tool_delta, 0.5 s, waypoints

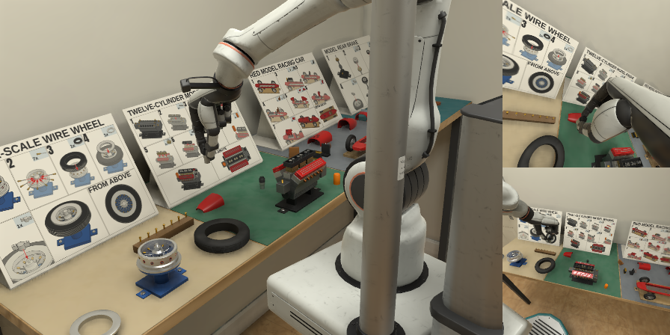R -128 431 1173, -5 100 5, -47 -7 88, 3, tips 21 49 176, 23 82 178, 10 64 89, -14 61 80, -31 59 72. Base. Camera 641, -2 38 92, 100 5 0

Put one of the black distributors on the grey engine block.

R302533484499500476497t503519494i503483494m500500500r499500500l501500501 B500500500
